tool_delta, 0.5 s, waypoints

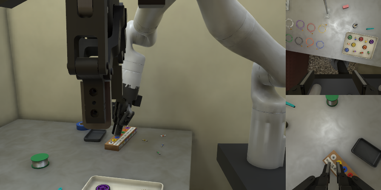R -83 302 799, -25 96 -14, -48 0 88, 14. L -35 61 239, 0 100 0, 1 0 100, 85. Camera 368, 0 23 97, 100 0 0

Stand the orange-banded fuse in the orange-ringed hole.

R442501474500441507500 L500500500
